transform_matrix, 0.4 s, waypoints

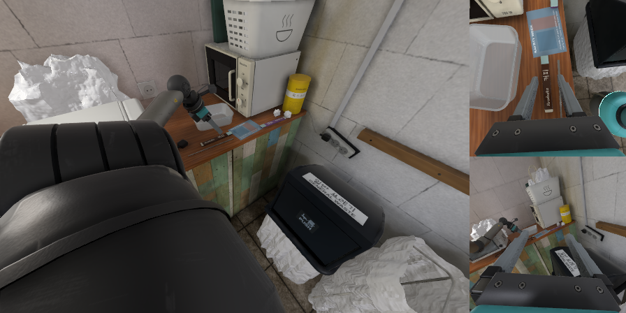R 395 -87 1097, 36 93 -7, 84 -35 -40, 80. L 320 551 882, 49 -2 -87, -5 -100 0, 40. Camera 58 65 1281, 41 56 -72, 81 -59 0
right matrix: 0.401 0.843 0.358 0.395 -0.086 -0.355 0.931 -0.087 0.912 -0.404 -0.070 1.097; gripper: 0.080
left matrix: 0.868 -0.050 0.495 0.320 -0.046 -0.999 -0.021 0.551 0.495 -0.005 -0.869 0.882; gripper: 0.040

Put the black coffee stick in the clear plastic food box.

left matrix: 0.869 -0.043 0.493 0.328 -0.039 -0.999 -0.017 0.558 0.494 -0.005 -0.870 0.829; gripper: 0.032
